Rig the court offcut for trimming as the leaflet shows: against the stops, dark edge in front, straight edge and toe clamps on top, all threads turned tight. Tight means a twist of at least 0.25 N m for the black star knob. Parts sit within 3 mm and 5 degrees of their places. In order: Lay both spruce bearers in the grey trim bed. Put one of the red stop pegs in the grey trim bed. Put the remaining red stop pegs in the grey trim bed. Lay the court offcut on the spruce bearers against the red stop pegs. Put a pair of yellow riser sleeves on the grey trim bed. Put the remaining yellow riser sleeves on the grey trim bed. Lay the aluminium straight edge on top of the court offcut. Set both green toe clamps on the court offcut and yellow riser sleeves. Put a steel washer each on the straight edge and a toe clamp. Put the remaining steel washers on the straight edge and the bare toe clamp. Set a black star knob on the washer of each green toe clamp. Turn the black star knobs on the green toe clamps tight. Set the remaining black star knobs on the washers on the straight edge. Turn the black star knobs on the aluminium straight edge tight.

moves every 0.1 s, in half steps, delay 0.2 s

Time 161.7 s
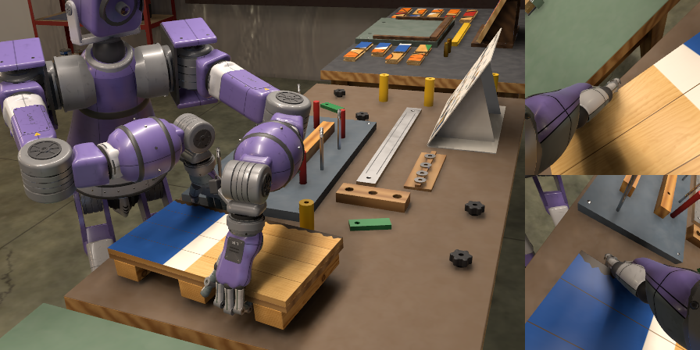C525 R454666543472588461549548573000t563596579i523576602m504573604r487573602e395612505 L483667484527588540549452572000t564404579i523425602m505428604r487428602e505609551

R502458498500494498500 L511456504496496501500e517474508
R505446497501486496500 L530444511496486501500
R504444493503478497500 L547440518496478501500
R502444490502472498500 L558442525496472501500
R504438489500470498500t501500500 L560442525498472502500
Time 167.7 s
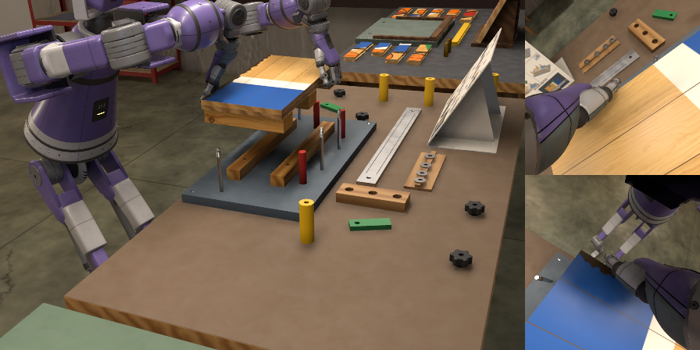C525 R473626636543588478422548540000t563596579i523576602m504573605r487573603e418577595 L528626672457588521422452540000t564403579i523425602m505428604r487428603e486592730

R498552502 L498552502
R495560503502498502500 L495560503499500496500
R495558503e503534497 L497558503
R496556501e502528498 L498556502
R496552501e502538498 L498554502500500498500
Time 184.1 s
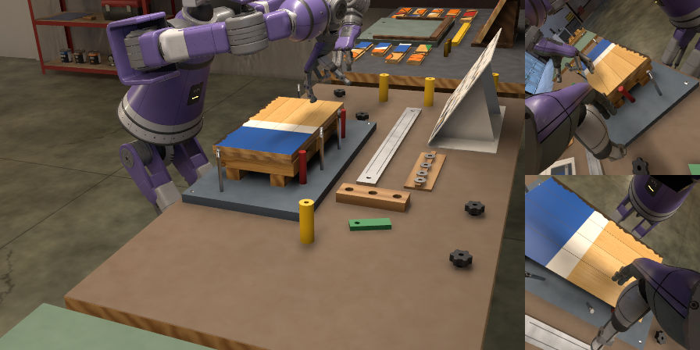C525 R539632665543588478422548539096t515488623i524605624m506607625r490540566e485580622 L557636728510599500551495586054t514488624i524419625m507418625r490460566e517591799

hold
hold
R487502477502514502500t500501501i500499501m500499500 L525502507500484500500
R474502451505530505500t500503501i500497501m500497500 L555506518500466502500
R459504424507548508500t500503501i500495502m500498500 L582510526499450504500
R451506406508560510500t500505501i500495501m500498500e440504416 L602512532499438504500
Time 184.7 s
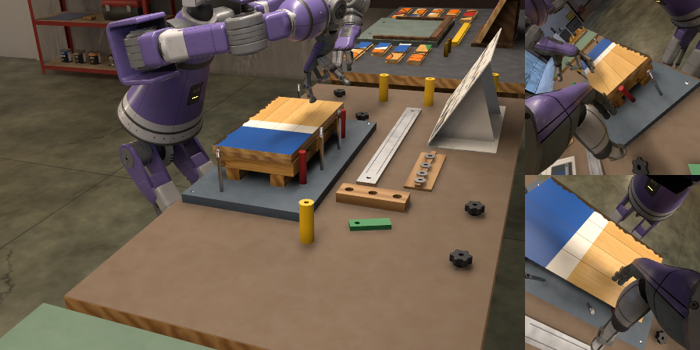C525 R538632664542588477423548542096t515488623i524606624m506606625r490540566e485580620 L559636729511599500548495588054t514488624i524419625m507418625r490460566e517591799

R448508397510564510500t500504501i500498500 L611512538499432504500
R449506393512566509500t500509502i500497501m500496501r500500499 L614512541498430502500
R456506399515566507500t500502500i500499500m500498500r500500499 L612512542498432502500
R462506398513566507500t500503500i500496500m500495500r500501500e418512435 L613512545498430502500
R469508397513566505500i500499499r500500501e421508446 L613512547498430502500
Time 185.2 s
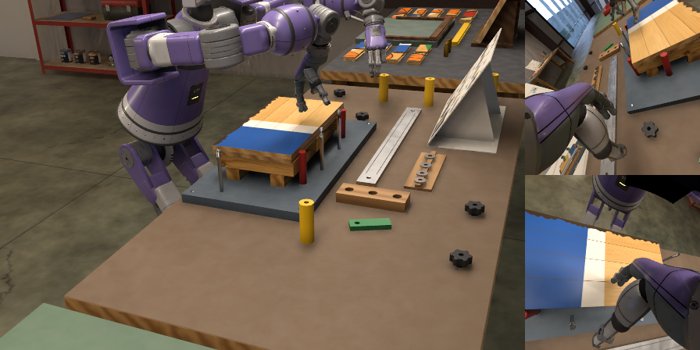C525 R525633640521593468452538579092t515495625i524600626m506603625r490540566e469583599 L584639737505600503496497600054t514488624i524419625m507418625r490460566e521591796

R474508394514566503500t499502499i500500498m500496500e418514452 L612512549498430500500
R478508391514566501500t500503500i500499498m500495500e424516461 L612512552498430500500
R483508388515568499500t500503500i500497498m500495500e425514468 L611512554498430500500
R488512383515568497500t500504500i500500499m500495500 L609514554498430500500
R491522381513564497500i500497500m500495500 L600518550498436500500
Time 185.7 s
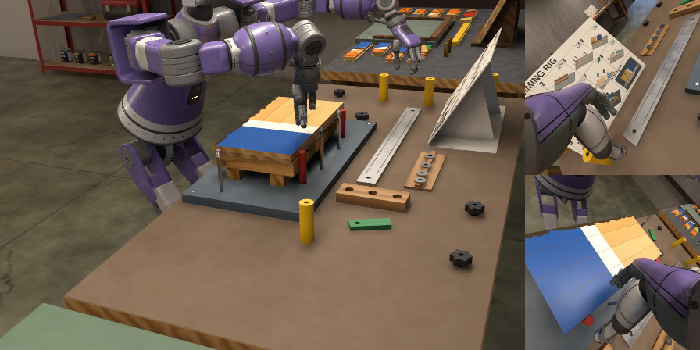C525 R516635613499597475505525597081t515499625i523594626m506597625r490540566e448587585 L613642750500600502438498578054t515488624i524419625m507418625r490460566e530593789

R494524376511564494500t500503500i500496500m500495500 L568522535498456498500
R495528368510566492500t500504500m500495500 L539530519500474498500
R495530368508562490500i500496500m500495500e475518491 L515522507
R496530366508560490500t500503500i500496500m500495500e482516496
R498528373506556489500t500503500i500496500m500495500e500516498 L500500500500500498500
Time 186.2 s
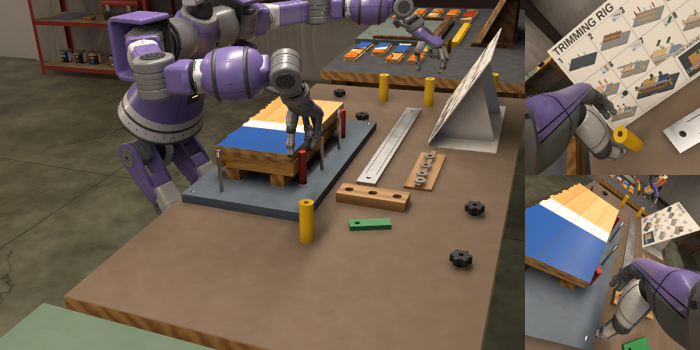C525 R514641581493599491561512578070t515504625i523589626m506589625r490540566e434593580 L634647760499600500409499542054t515488624i524419625m507418625r490460566e540596778

R500524377504552491500t500503500i500496500m500496500
R500520404502540492500t500504500i500496500m500497500
R500514433501528494500t500504500
R501506467501514496500t500500499i501500500
R502502490t500508499i500496499m500495499r500500498
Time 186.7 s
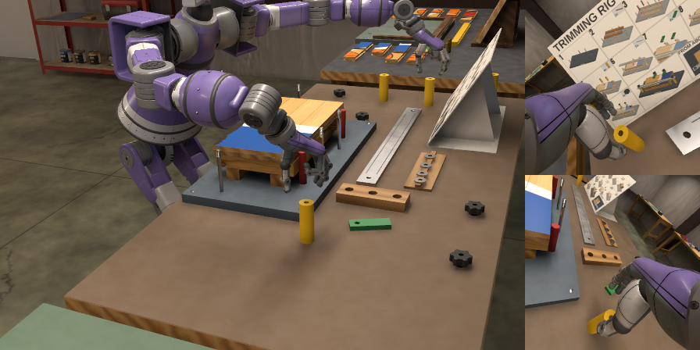C525 R513648549499600500591501541059t515509625i523583626m506582625r490540566e435597580 L634648761500600500409500541054t515488624i524419625m507418625r490460566e540597778

Rt500501500i500499500m500500499r500500499
Rt500501500m500501500
Rr500500501
R500500500
R500508500 L500508500m500501500
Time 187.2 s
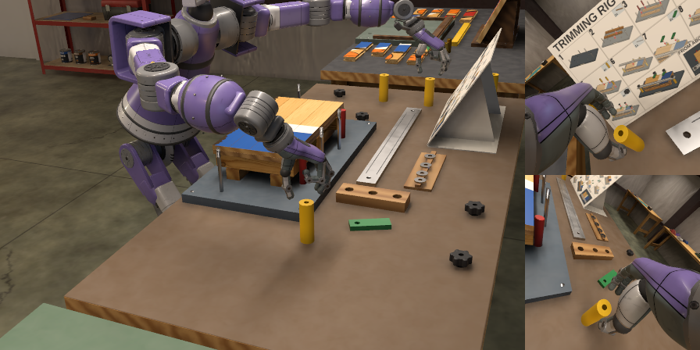C525 R514648545500600501594500535053t515513624i523581625m506580625r490540565e436598581 L634648761500600500409500541054t515488624i524419625m507418625r490460566e540597778

R502522500498500502500 L500522502
R504534501t500502500i500499500m500499500 L502534502t501498500i500501500
R504538501t500508500i500496500m500496500r500500499 L502538500t501492500i500504500m500503500r500500499
R500536500t500504500r500500499 L500536500t500496500m500504500r500499500
R500530500t500505500 L500530500t500495500r500500499
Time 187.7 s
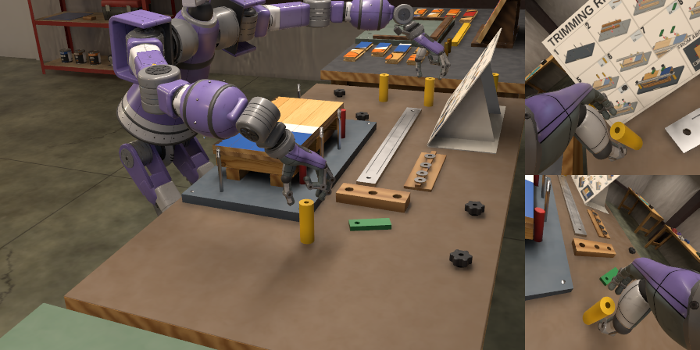C525 R514653545500600499594501535053t515513624i523581626m506581625r490540566e437600581 L634653761500600500409500541052t515487624i524420625m507419625r490460566e540598778

R500522500t500499500r500500501 L500522500t500501500r500500501
Ri500499500m500499500r500500501
R500502500
hold
Rt500505500i500494500m500495500 Lt500495500i500506500m500505500
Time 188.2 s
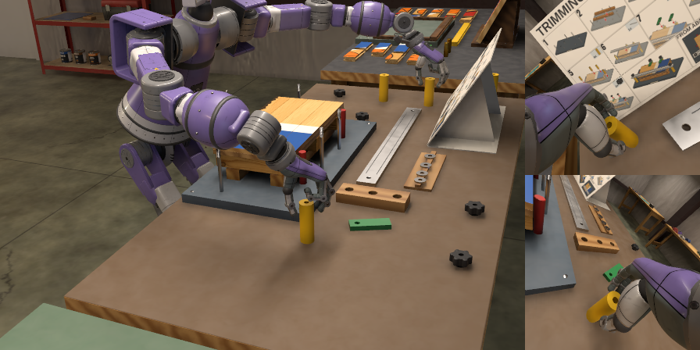C525 R514659545500600499594501535045t515517624i523577626m506577625r490540566e438603582 L634659761500600500409500541045t515483624i524423625m507423625r490460566e541600777

Rt500511500i500489500m500489500 Lt500489500i500511500m500511500
Rt500511500i500488500m500488500 Lt500489500i500512500m500512500
Rt500510500i500494500m500490500 Lt500490500i500506500m500510500
Rt500499500i500494500m500498500 Lt500502500i500503500m500502500
Rt500504499i500497499m500498499r500500499 Lt500496499i499503499m499502499r500500499
Rt501511497i499494498m500495497r500500497 Lt501489496i499506498m499505497r500500497
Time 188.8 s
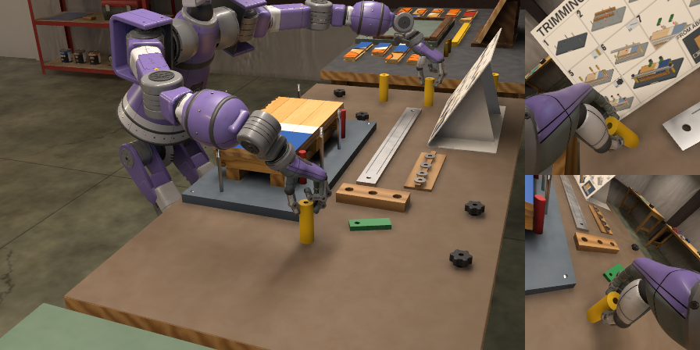C525 R514659545500600499594501535026t515526625i524566626m506566626r490540566e438603582 L634659761500600500409500541026t515475625i524433626m507434626r490460566e541600777

Rt502518495i499494497m500493497 Lt501482495i499507498m499507497
Ri499493498r500500497 Lr500500497
Rt501517495i499492498m500492497r500500497 Li499508498m500508497r500500497
Ri499491498
Rt501516496r500500497 Lr500500497
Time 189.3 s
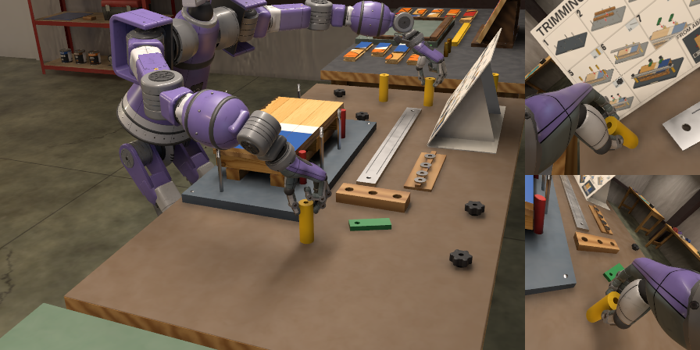C525 R514659545500600499594501535023t516527624i524565625m506566625r490540563e438603582 L634659761500600500409500541024t515473624i524435625m506434625r490460563e541600777

Rr500501497 Lr500500497
R500486502500498500500 L498488500
R497464505r500501497 L495466495500502500500r500499497
R482444519500494500500e457468489 L478450477498510500500
R456434544500488500500e420462481 L452448449500520500500
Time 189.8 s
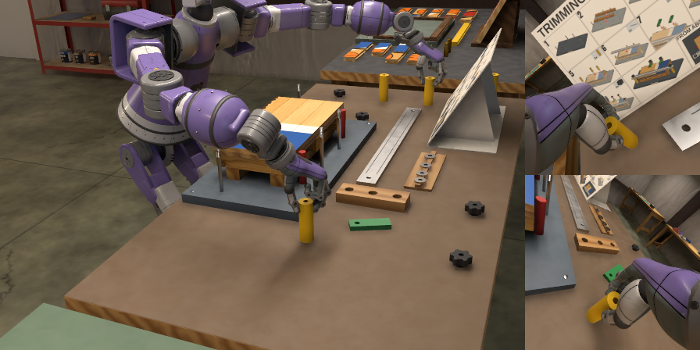C525 R514657545499600499593501536023t516527624i524564625m507565625r490541558e438603581 L634657761500600500409500541023t515473624i524435625m506434625r490460559e540600777

R434432568500482500500r500501499e393468483 L430452424500528500500r500499499
R423438582502478500500e393474492 L421460412500532500500
R420442587502476500500e400478499 L417464402500536502500
R420444589502474500500e402482508 L415466400500538502500
R420444587502474500500e414484512 L414468404498536502500
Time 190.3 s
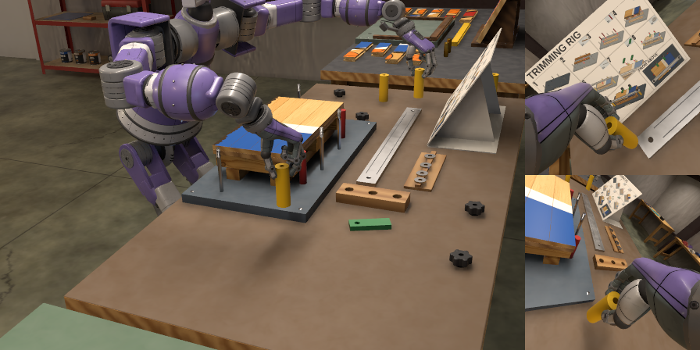C525 R500641560500600499588501548023t516527624i524564625m507565625r490542556e417595578 L619645744501600501420500560023t515473624i524435625m506434625r490458556e533595786

R418442589502474500500 L413468402498536502500
R418442589502476500500 L415466402500536502500
R420444587502476500500 L415466402500538502500
R420444587502474500500 L413464400500538502500
R425450582502476502500 L416468404500536502500
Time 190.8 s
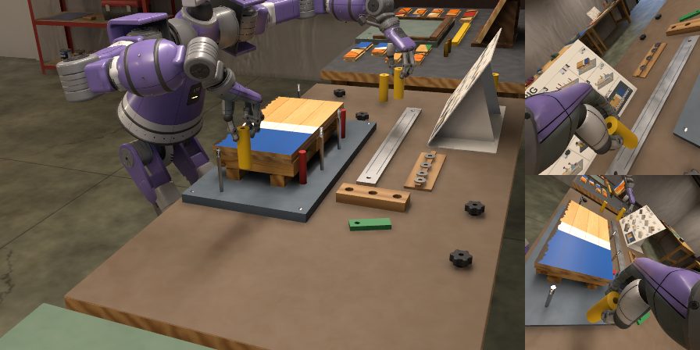C525 R479626583500600499575501566023t516527624i524564625m507565625r490542556e394591581 L597637718500600500444500583023t515473624i524435625m506434625r490458556e530593789

R439470565502482502500 L416468404500536502500
R465500538502488502500 L414466404498536502500
R486516516 L413466402498536502500e540500455
L414468404500536500500e542498448
R500502500502500500500 L415466402500536500500e547494434
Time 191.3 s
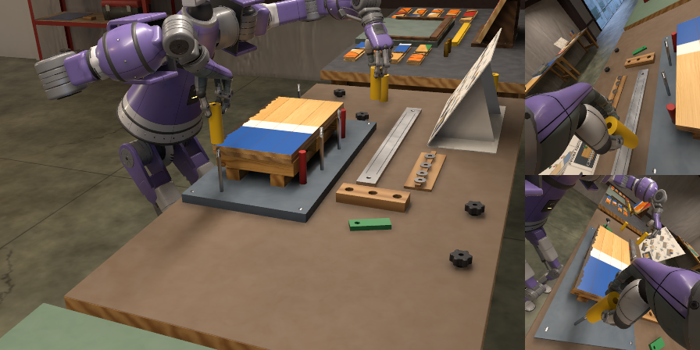C525 R464620599500600498563501577023t516527624i524564625m507565625r490542556e382591586 L574628693500600500474500596023t515473624i524435625m506434625r490458556e536594782

L412466404500536502500e547496424
L416466406500536502500e545490415
R500500500 L418470407500536500500
L436486427500528500500t500485496r500499499
L462506457498516502500
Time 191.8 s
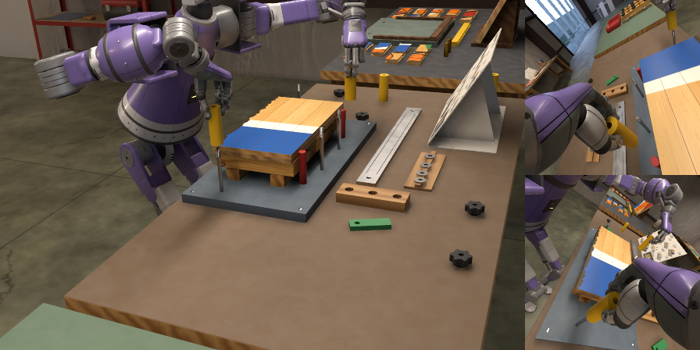C525 R464620599499600499563501578023t516527624i524564625m507565625r490542556e381590587 L552619668500600501506499600023t515473624i524435625m506434625r490458556e548593764

L485520485
hold
hold
L500500500500500500500
hold
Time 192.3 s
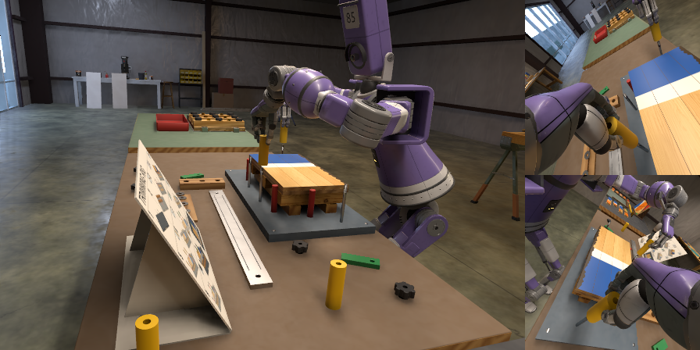C517 R527554631500600501503501400023t516527624i524564625m507565625r490542556e580524695 L505554532500600500552500415023t515473624i524435625m506434625r490457555e561527456

R502502499 L499502498
R500506497501500502500 L497506500
R500510497 L497508502
R502512499 L497510502502500499500
R502510499 L498510501
R502510499 L500512500
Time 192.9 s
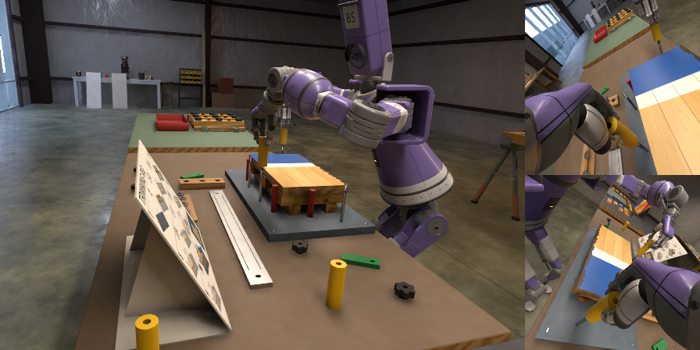C517 R527555630499600501503501400023t516527624i524564625m507565625r490542556e581524695 L505556532500600500552500415023t515473624i524435625m506434625r490457555e561528456

R500512500 L500512500
R500512500 L500512500
R500508500 L500508500
hold
hold
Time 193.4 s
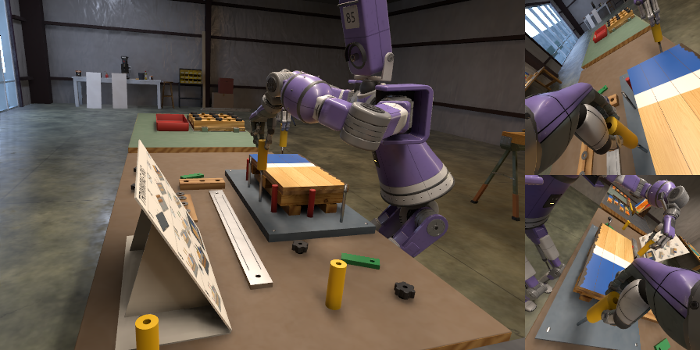C517 R527559630499600501503501400023t516527624i524564625m507565625r490542556e581525695 L504559533501600501552500415023t515473624i524435625m506434625r490457555e561529456

hold
R500522500 L500520500
R500544500 L500544500
R502564499 L500564500
R502570499 L500570500
